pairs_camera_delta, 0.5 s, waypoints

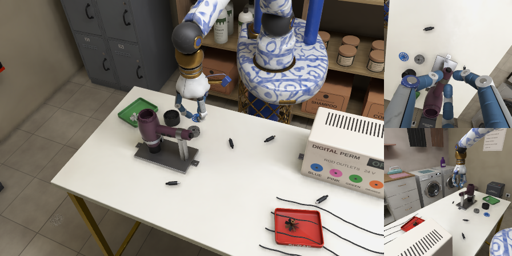R 12 -41 1032, 9 70 71, -54 64 -55, 21, tips 0 -19 147, 16 9 146, -16 10 146. Base. Camera 935, -9 -70 -71

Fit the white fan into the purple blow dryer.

position x=-141 y=-96 z=+103 rotation rx=+0.2 ry=+0.0 rz=+0.6 grip=-1 thumb thumb_x=+0 thumb_y=+0 thumb_z=+0 index index_x=+0 index_y=+0 index_z=+0 middle middle_x=+0 middle_y=+0 middle_z=+0 | base forward=+0 left=+0 turn_left=+0.0
